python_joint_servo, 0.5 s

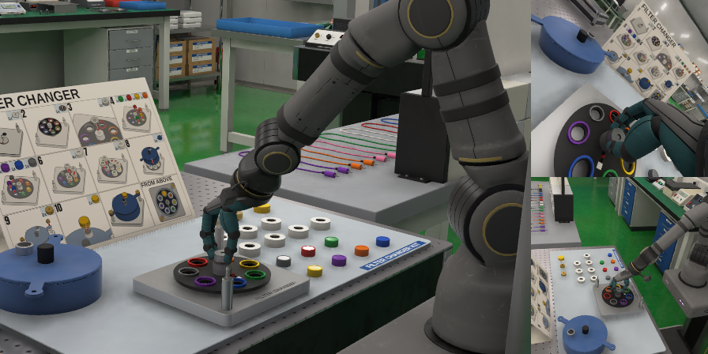R joints -41 13 -35 128 -37 9 57, 476 37 76, 0 1 -100, 98 -21 0, 18, tips 10 24 104, 20 51 105, 7 58 105. Torso joints 501. Base. Camera -357 995 537, 60 -76 -26, -78 -63 4
arm.servo_j([-0.720, 0.219, -0.607, 2.232, -0.644, 0.149, 0.988])
arm.gripper.move(0.018)
arm.move_thumb(0.010, 0.024, 0.104)
arm.move_index(0.020, 0.051, 0.105)
arm.move_middle(0.007, 0.058, 0.105)
torso.move(0.501)
base.move(0.000, 0.000, 0.000)

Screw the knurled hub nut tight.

arm.servo_j([-0.864, 0.250, -0.735, 2.223, -0.702, 0.193, 1.147])
arm.gripper.move(0.026)
arm.move_thumb(0.005, 0.019, 0.103)
arm.move_index(0.020, 0.057, 0.105)
arm.move_middle(0.007, 0.062, 0.105)
